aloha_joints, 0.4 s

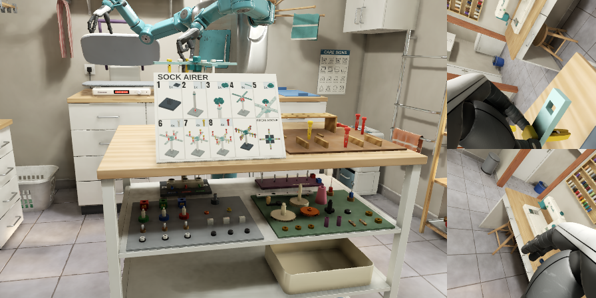R joints 21 68 26 97 70 -99 -3, 389 -552 1311, 0 0 -100, 100 0 0, 96, tips 15 -12 123, 21 106 124, 4 106 125. L joints 97 17 -102 130 47 -97 77, 374 47 1186, 22 36 -91, -87 49 -2, 7, tips 16 -31 124, 15 -61 125, 7 -45 62. Torso joints 498. Base. Camera 1560 1115 1208, -78 -56 -27, -59 81 2
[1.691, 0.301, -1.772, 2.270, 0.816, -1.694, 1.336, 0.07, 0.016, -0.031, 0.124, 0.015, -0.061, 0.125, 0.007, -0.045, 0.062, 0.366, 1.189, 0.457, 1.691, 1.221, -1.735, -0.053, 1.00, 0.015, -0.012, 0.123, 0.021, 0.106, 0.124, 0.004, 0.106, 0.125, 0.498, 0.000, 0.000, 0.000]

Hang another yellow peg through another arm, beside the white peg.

[1.691, 0.301, -1.772, 2.270, 0.816, -1.694, 1.336, 0.06, 0.017, -0.030, 0.124, 0.015, -0.061, 0.125, 0.007, -0.045, 0.062, 0.366, 1.189, 0.457, 1.691, 1.221, -1.735, -0.054, 1.00, 0.015, -0.012, 0.123, 0.021, 0.106, 0.124, 0.004, 0.106, 0.125, 0.498, 0.000, 0.000, 0.000]
